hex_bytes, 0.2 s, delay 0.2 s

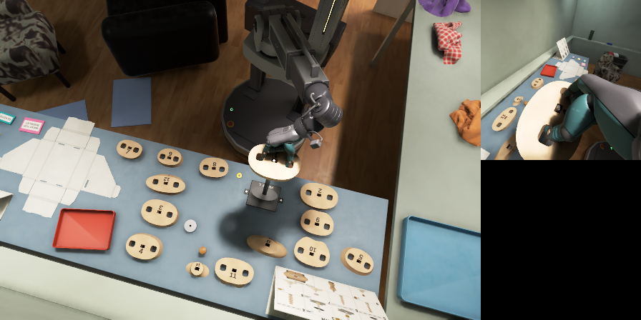R 109 964 350, -12 87 -47, -97 -1 22, 37, tips 18 7 123, 14 85 123, 7 32 70, -8 28 65, -17 31 57. Base. Camera 2178, 0 94 34, 100 0 0

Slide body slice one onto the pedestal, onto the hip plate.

8147F97D6800800800C33800800800800800800800800800800800800800800800800800800
